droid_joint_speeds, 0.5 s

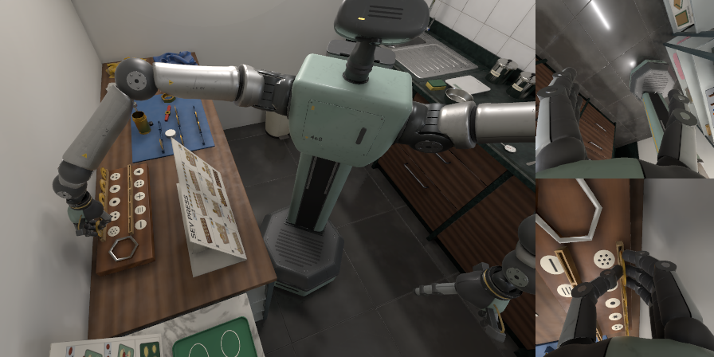R joints -59 127 2 67 -32 29 162, 513 -690 875, 9 -12 -99, 61 -78 15, 0, tips 0 -10 144, 23 6 146, 0 6 146, -23 5 146. L joints -23 131 17 122 -59 25 -127, 435 372 1035, 0 0 -100, 0 -100 0, 126, tips 0 76 145, 23 -74 147, 0 -74 147, -23 -74 147. Torso joints 735. Base. Camera 730 -34 1706, -59 -16 -79, -32 95 4

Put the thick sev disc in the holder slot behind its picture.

[-0.07, -0.01, 0.03, -0.03, 0.04, -0.01, 0.00, 1.00, 0.000, 0.000, 0.000, 0.000, 0.000, 0.000, 0.000, 0.000, 0.000, 0.000, 0.000, 0.000, 0.00, 0.00, 0.00, 0.00, 0.00, 0.00, 0.00, 0.00, 0.000, 0.000, 0.000, 0.000, 0.000, 0.000, 0.000, 0.000, 0.000, 0.000, 0.000, 0.000, 0.000, 0.000, 0.000, 0.000]
